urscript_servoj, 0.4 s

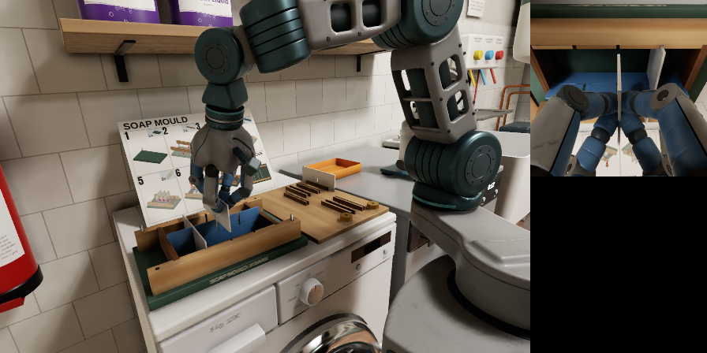R joints 36 -106 18 89 41 61 -6, 453 244 128, 33 -2 -94, 74 63 25, 2, tips 0 -10 157, 12 0 157, 0 12 157, -10 0 157. Torso joints 520. Base. Camera 7 466 327, 76 -57 -30, -61 -79 -7
servoj([0.6203, -1.8561, 0.3110, 1.5599, 0.7094, 1.0629, -0.1002])
rq_move(251)
set_thumb([0.000, -0.010, 0.157])
set_index([0.012, 0.000, 0.157])
set_middle([0.000, 0.012, 0.157])
set_ring([-0.010, 0.000, 0.157])
set_torso([0.520])
set_base([0.000, 0.000, 0.0000])

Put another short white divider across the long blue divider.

servoj([0.7107, -1.9288, 0.3714, 1.5392, 0.6562, 1.0287, -0.0586])
rq_move(255)
set_thumb([0.000, 0.015, 0.140])
set_index([-0.023, -0.002, 0.129])
set_middle([-0.001, -0.023, 0.130])
set_ring([0.027, -0.002, 0.126])
set_base([0.000, 0.000, 0.0003])
